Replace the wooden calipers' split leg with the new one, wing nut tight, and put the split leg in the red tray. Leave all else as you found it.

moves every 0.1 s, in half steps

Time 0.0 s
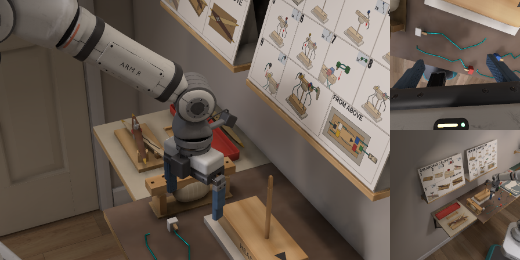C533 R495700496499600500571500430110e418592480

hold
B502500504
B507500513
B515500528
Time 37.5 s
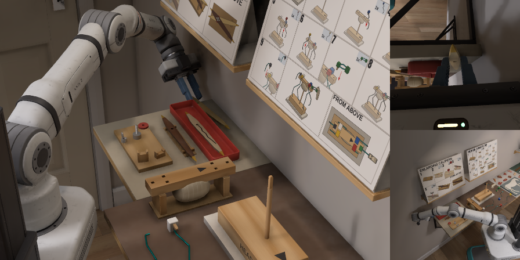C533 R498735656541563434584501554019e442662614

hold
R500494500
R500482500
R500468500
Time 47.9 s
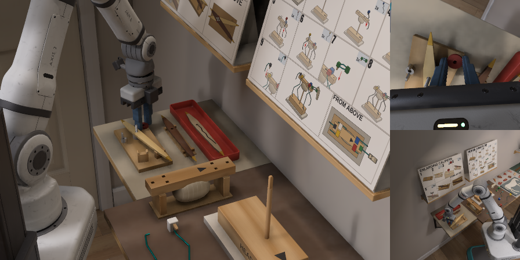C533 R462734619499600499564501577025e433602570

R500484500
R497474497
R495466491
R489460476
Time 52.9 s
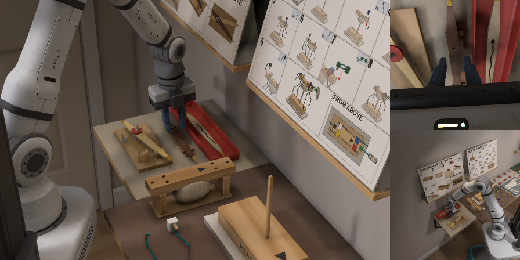C533 R484730610504600501592496538029e441602563

R500500500
R500506500499500502500
R500520500498500507500
R500526500496500509500
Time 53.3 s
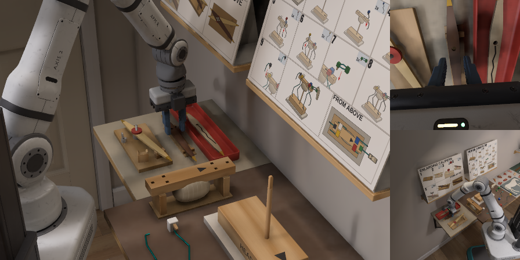C533 R484733610501600500592499538029e442603564

R500518500
R499508498
hold
hold
R500500500500500500470
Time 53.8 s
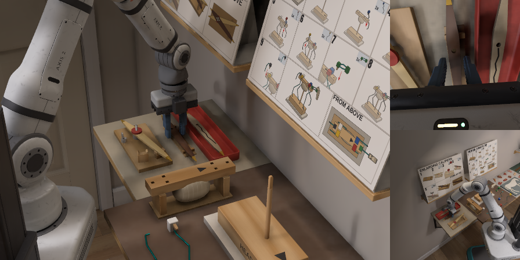C533 R484735610500600499592501538029e444604566

R500498500
hold
hold
hold
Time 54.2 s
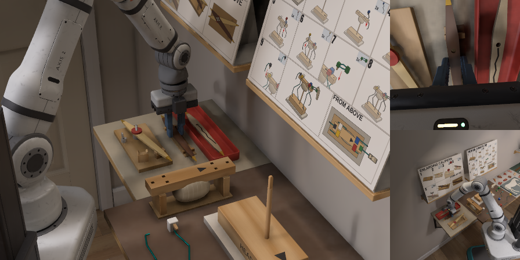C533 R484735610500600499592501538019e444604566

R500500500
hold
R500494500
R498484501
R491470496500502500500
R479460491500508500500
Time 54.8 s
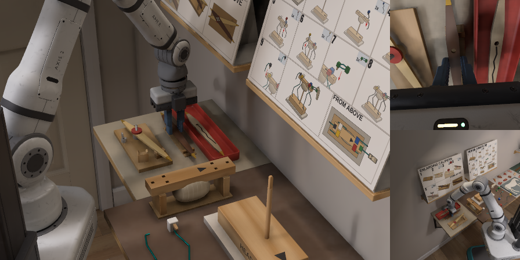C533 R483731609500600499593501538019e442603564

R456456481500518500500
R437460473500526500500
R439472475500524500500
R460486482501516502500
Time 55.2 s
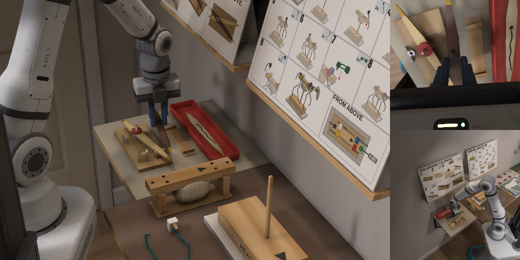C533 R472723605500600499597500523019e432596556

R481496493
hold
hold
hold
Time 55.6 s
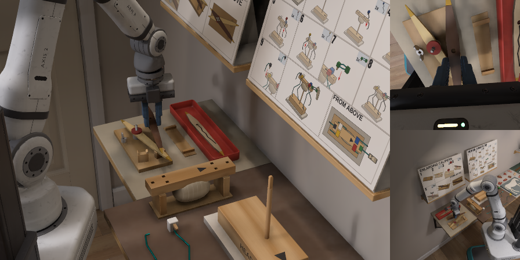C533 R470723604499600499598501520019e431595555

R482500494500502500500
R464502489
R458502489498502499500
R464502491498502501500
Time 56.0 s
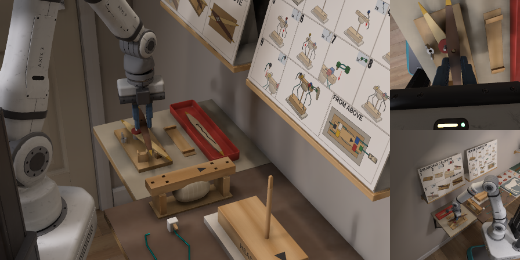C533 R463723602500600499598500519019e428594554

R476502494
R486504495
R493508498
R498512501
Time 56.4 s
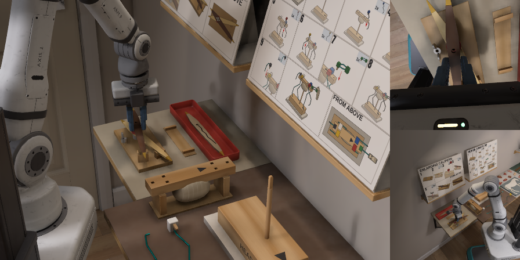C533 R460724601499600499598501518019e427594553

R500518500
R500522500
R500518500
R500510500
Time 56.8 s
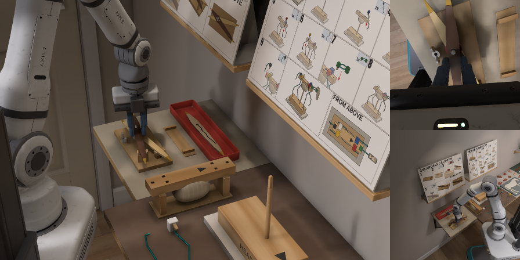C533 R460728601499600499598501518019e429595556

R500504500
R500502500
hold
hold
R500502500500500500514
R500502500500500500511
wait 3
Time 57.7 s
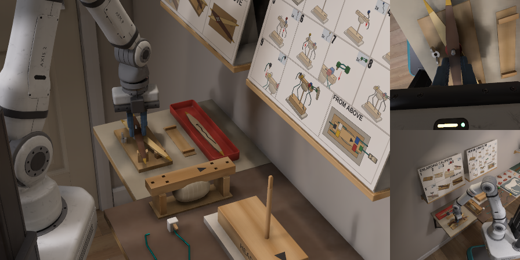C533 R460729601499600499598501518023e429595556

hold
hold
hold
R500494500
R500486500
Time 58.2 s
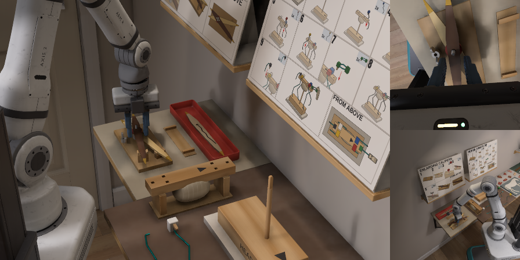C533 R460729601499600499598501518030e429595556

R500476500
R500468500
R494472502500496500485
R482486501500490500500
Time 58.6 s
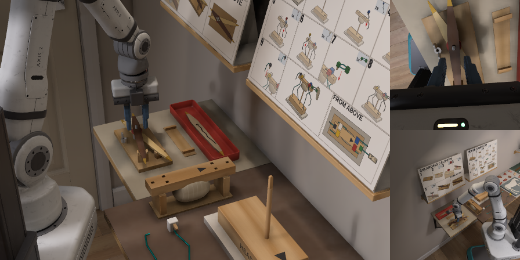C533 R460723601499600499598501519030e426593552

R469504502500482500500
R462516504500476500500
R466522503500478500500
R474518503500484500500
